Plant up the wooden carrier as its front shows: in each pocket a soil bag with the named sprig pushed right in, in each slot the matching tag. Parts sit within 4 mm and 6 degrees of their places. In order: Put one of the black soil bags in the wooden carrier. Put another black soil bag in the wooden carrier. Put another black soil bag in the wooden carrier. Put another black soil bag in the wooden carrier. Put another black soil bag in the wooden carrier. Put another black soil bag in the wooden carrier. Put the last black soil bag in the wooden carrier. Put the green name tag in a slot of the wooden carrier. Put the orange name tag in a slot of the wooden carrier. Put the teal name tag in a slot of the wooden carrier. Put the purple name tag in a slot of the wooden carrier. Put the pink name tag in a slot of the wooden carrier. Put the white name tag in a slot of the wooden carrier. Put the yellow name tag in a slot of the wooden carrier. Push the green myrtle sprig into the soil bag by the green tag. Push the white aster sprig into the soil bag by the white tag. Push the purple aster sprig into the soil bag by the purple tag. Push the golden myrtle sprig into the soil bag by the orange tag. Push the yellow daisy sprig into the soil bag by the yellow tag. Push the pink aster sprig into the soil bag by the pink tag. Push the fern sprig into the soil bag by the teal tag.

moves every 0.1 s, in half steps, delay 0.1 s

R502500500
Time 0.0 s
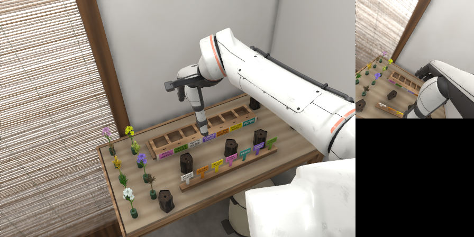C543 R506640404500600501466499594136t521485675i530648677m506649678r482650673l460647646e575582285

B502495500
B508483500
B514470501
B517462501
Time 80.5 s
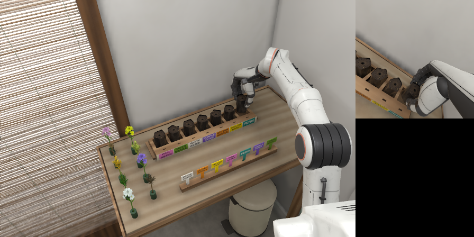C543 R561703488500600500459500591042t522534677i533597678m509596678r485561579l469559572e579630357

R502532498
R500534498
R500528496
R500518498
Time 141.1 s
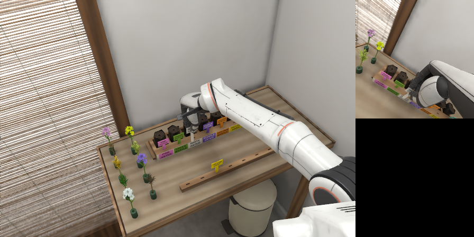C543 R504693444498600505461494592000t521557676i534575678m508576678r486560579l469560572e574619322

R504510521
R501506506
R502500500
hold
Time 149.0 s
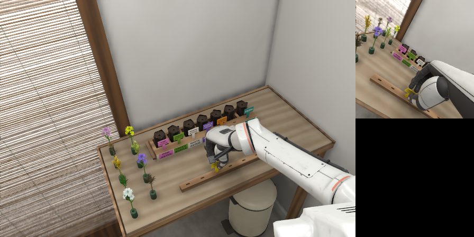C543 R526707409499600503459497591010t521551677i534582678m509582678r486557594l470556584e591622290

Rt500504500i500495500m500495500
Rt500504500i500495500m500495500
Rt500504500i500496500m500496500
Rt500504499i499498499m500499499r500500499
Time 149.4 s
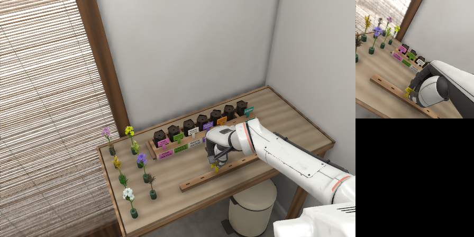C543 R526707409499600503459497591000t521555677i534576678m509576679r486557594l470556584e591622290

Rt501508497i499497498m500497498r500500496l500500497
Rt501512496i498496498m500496497l501500496
Rt501510496m500495497r500500496l501501496
R502496500t501511496i499494498m500494497r500500496l501501496
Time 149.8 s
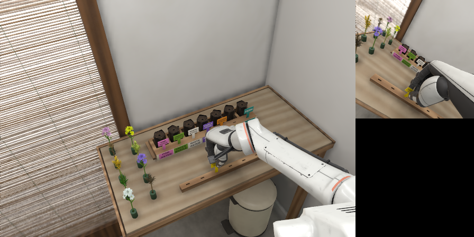C543 R526707409499600503459497591000t521557676i534576678m509576678r486557590l470556581e591622290

R502474500r500500496
R501452506r500501496l500501497
R511448529r500501496l500501497
R522458557500498500500
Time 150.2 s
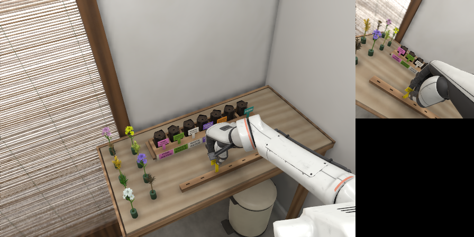C543 R526702410499600503459497591000t522557676i534576678m509575678r486557585l470557577e591622289

R533472580r499501496l500501497
R538486593502498500500
R539494599
R541494599504500500500r500502499l500501499
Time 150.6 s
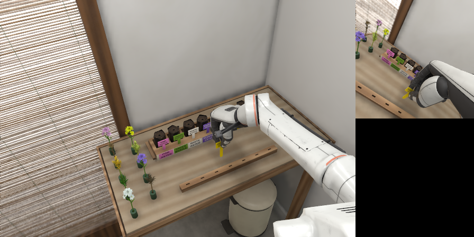C543 R532695425499600503458497591000t522557676i534576678m509575678r486558581l469559573e584619298

R541494599504500500500
R541494597506498501500
R541494597
R539492595506500501500
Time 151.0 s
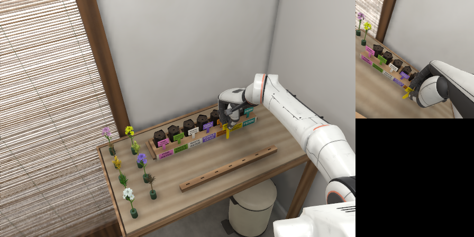C543 R541694447499600504457496590000t522557676i534576678m509575678r486560580l469560572e579618316

R536494589
R530498576504500500500
R522508553504500500500
R513514532
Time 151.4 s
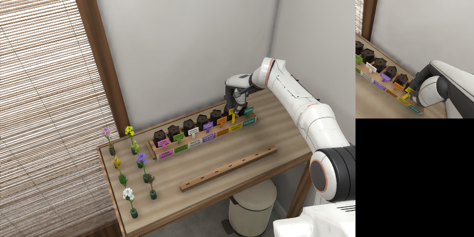C543 R549693466498600505456494590000t522557676i534576678m509575678r486560580l469560572e578621333

R507510513
hold
hold
hold
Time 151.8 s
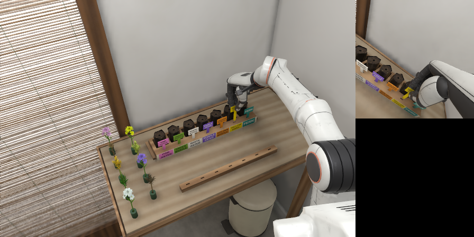C543 R551696471498600506456493590000t522557676i534576678m509575678r486560580l469560572e578622337

hold
hold
R500496498
hold
R500496496
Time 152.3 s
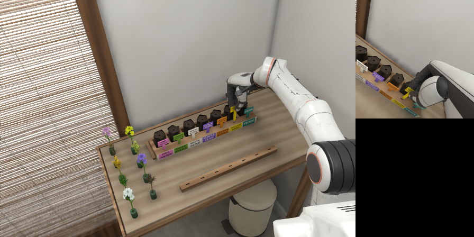C543 R550695471498600507456493590000t522557676i534576678m509575678r486560580l469560572e578621336

hold
R500498498
hold
R500502498
R502506496502500502500
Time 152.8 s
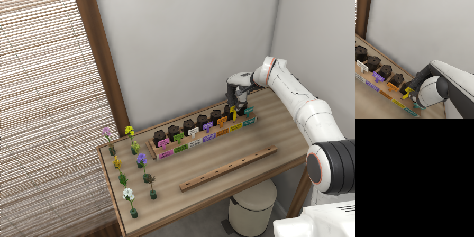C543 R550695471498600507456493590000t522557676i534576678m509575678r486560580l469560572e578621336

R504508496
R504508496502500500500
R500506498
R500506498
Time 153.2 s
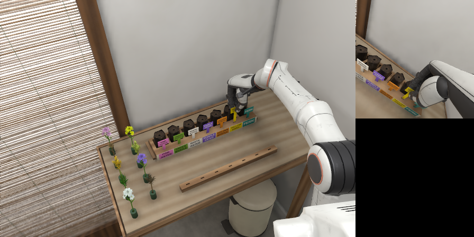C543 R551697470497600508457492590000t522557676i534576678m509575678r486560580l469560572e578621335

R500508498
R500510498
R500510498t502511497r499501499
R500510498502500500500
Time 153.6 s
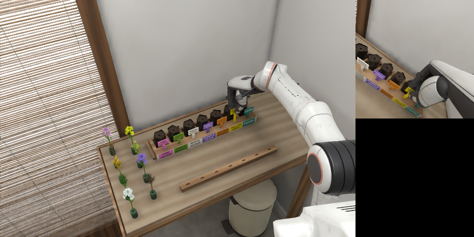C543 R551699470497600508456492590000t522557676i534576678m509575678r486560580l469560572e578621336

R502510498
R502508496502500502500
R502510496504500502500
R500510496
